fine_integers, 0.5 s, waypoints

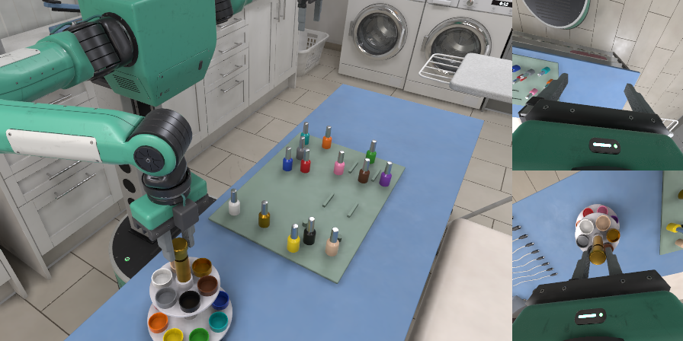R 545 -512 219, 0 0 -100, 18 98 0, 31. L 338 421 310, 1 0 -100, 0 100 0, 110. Base. Camera 881 -823 721, -41 68 -61, 85 52 1
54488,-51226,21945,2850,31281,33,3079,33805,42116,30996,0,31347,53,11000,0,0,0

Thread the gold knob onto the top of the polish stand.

54494,-51219,21608,10449,29598,50,0,33797,42128,30994,0,31345,35,11000,5,8,-2
